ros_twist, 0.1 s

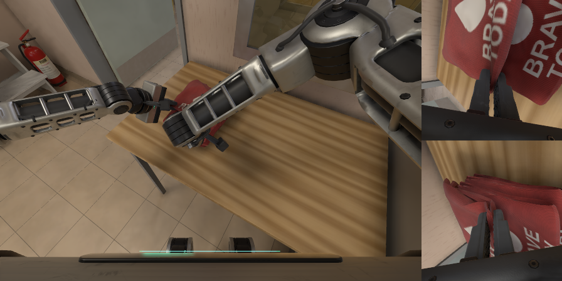R 475 6 834, 69 -26 -68, -60 33 -73, 7. L 544 131 834, 58 -45 -68, -59 34 -73, 7. Base. Head 0 56. Camera 111 0 1262, 56 0 -83, 0 -100 0

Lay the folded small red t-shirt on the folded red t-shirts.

right_twist: {linear: {x: -0.030, y: 0.014, z: -0.017}, angular: {x: 0.00, y: 0.00, z: 0.00}}
right_gripper: {position: 0.006}
left_twist: {linear: {x: -0.026, y: 0.019, z: -0.015}, angular: {x: -0.04, y: -0.04, z: 0.00}}
left_gripper: {position: 0.007}
cmd_vel: {linear: {x: 0.000, y: 0.000}, angular: {z: 0.00}}
head: {pan: 0.00, tilt: 0.00}
